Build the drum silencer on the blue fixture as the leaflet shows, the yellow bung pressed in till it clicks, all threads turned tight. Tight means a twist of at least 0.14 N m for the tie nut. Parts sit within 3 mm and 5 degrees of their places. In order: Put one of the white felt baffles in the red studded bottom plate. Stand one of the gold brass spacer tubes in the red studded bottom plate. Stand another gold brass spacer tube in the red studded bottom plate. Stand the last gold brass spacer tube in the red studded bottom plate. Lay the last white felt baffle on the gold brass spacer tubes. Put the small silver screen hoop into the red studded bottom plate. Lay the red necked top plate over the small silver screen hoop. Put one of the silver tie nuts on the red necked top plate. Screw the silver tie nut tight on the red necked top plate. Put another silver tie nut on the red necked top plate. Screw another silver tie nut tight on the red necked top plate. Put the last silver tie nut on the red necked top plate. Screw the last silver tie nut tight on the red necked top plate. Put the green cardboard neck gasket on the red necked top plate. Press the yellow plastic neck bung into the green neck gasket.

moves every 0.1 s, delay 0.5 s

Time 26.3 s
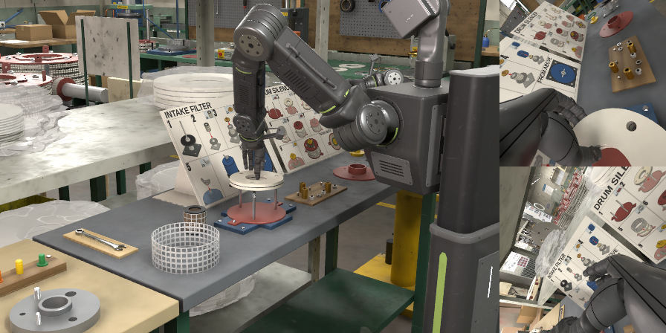C516 R560576721431492428432541560081t513490603i518589604m503590605r489590602l476588586e670609727 L505625663501600499489499401036t513485604i518437605m503437605r490440602l476440592e505526591

hold
hold
L502501499499501500500
L503504499499502501500
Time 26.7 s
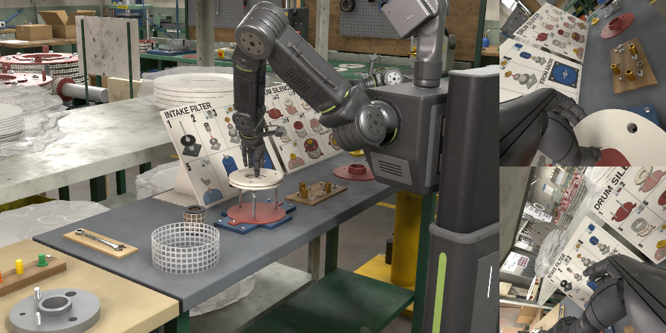C516 R560576721431492428432541560081t513490603i518589604m503590605r489590602l476588586e670609727 L505623662501600499489499401036t513485604i518437605m503437605r490440602l476440592e506524590

L504506499
L503507499
L502507499
L501506499
L500504499
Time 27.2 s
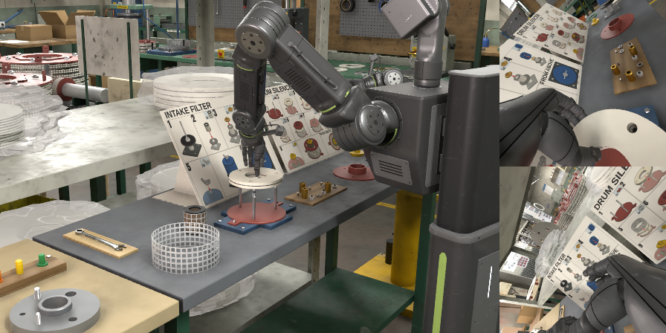C516 R560576721431492428432541560081t513490603i518589604m503590605r489590602l476588586e670609727 L505623663501600499489499401036t513485604i518437605m503437605r490440602l476440592e507524590

hold
hold
hold
L500499499
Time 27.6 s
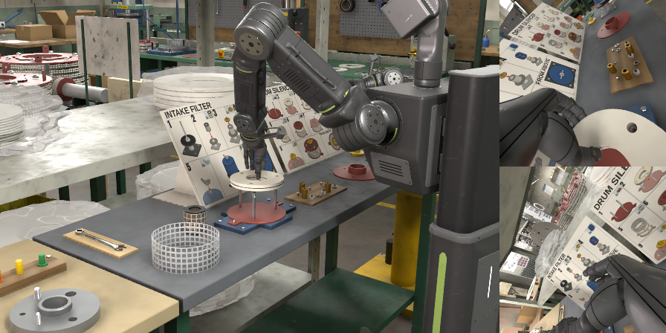C516 R560576721431492428432541560081t513490603i518589604m503590605r489590602l476588586e670609727 L506625663500600498487498401036t512485604i518437605m503437605r490440602l476440592e506525592

L500496499
L500493499
L500491499
L501491499
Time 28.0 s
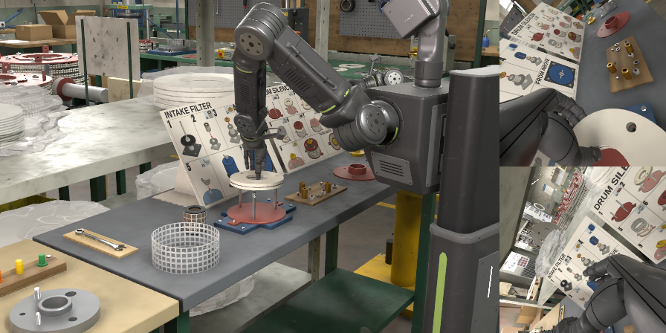C516 R560576721431492428432541560081t513490603i518589604m503590605r489590602l476588586e670609727 L506625663500600498487498401036t512485604i518437605m503437605r490440602l476440592e505525592

hold
hold
Lt502471491
L500499499
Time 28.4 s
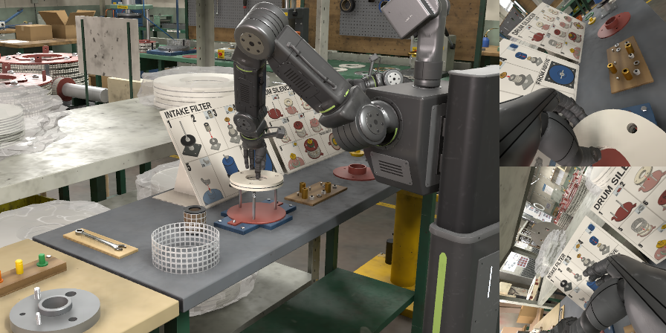C516 R560576721431492428432541560081t513490603i518589604m503590605r489590602l476588586e670609727 L506624663500600498487498401036t512485604i518437605m503437605r490440602l476440592e506525592

hold
hold
hold
L500502499500499500500
L500504499500498500500
